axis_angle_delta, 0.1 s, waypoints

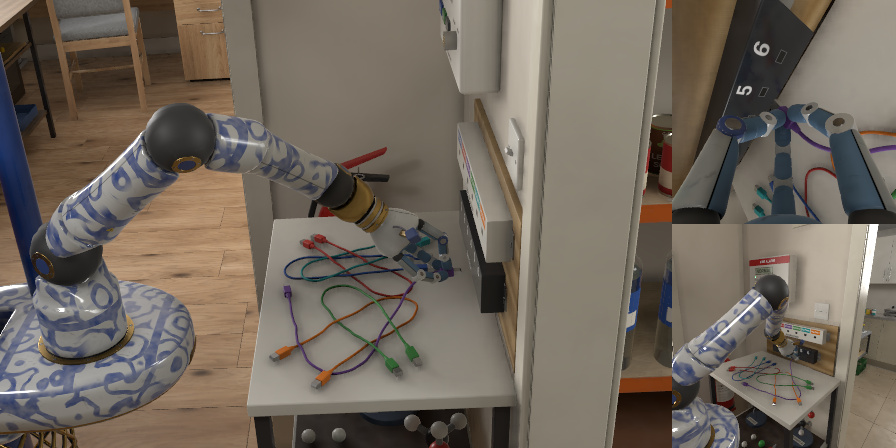R 674 98 952, 73 1 -68, -68 1 -73, 7, tips 0 -7 145, 13 6 146, -12 5 146. Base. Camera 553 -1216 1763, -4 88 -48, 100 1 -6

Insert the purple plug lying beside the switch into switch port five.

position: 0.0 0.1 0.1; rotation: 0.57 -0.17 0.81 0.6; gripper: 0.0; thumb: 0.1 0.0 0.0; index: -1.3 -0.3 -0.6; middle: 1.4 -0.2 -0.7
base: 0.1 0.0 0.0
